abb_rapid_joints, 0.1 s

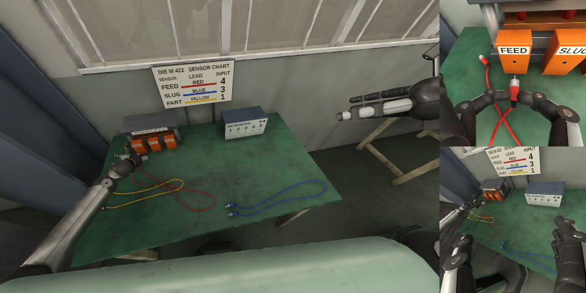R joints 58 129 -41 132 -30 46 -153, 390 -358 496, 54 58 -62, 52 -80 -30, 126, tips 0 -75 145, 23 74 147, 0 74 147, -23 74 147. L joints 5 40 -18 95 -8 -46 136, 644 403 49, 74 18 -65, 14 -98 -12, 8, tips 0 15 128, 23 -103 129, 0 -10 131, -23 -102 130. Torso joints 767. Base. Camera 129 -8 719, 63 -6 -77, -9 -100 0
T_ROB_R: MoveAbsJ [58.3,128.7,-41.3,131.5,-29.5,45.6,-152.7], vmax, fine, tool0;
T_ROB_R: g_MoveTo 126.1;
T_ROB_R: Set_thumb [0.0,-75.3,145.1];
T_ROB_R: Set_index [23.0,73.6,146.7];
T_ROB_R: Set_middle [0.0,73.6,146.7];
T_ROB_R: Set_ring [-23.0,73.6,146.7];
T_ROB_L: MoveAbsJ [5.3,40.2,-17.7,95.2,-8.1,-46.4,136.3], vmax, fine, tool0;
T_ROB_L: g_MoveTo 7.6;
T_ROB_L: Set_thumb [0.0,15.3,128.2];
T_ROB_L: Set_index [23.0,-103.1,128.6];
T_ROB_L: Set_middle [0.0,-10.0,131.1];
T_ROB_L: Set_ring [-23.0,-101.9,129.8];
Set_torso [767.3];
Set_base [0.0,0.0,0.0];

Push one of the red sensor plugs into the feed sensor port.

T_ROB_L: MoveAbsJ [5.0,40.4,-17.7,95.1,-7.9,-45.6,136.1], vmax, fine, tool0;
T_ROB_L: g_MoveTo 0.0;
T_ROB_L: Set_thumb [0.0,-2.5,116.0];
T_ROB_L: Set_index [23.0,-103.3,128.4];
T_ROB_L: Set_middle [0.0,19.0,106.0];
T_ROB_L: Set_ring [-23.0,-103.4,129.3];
Set_base [-0.1,0.0,0.0];
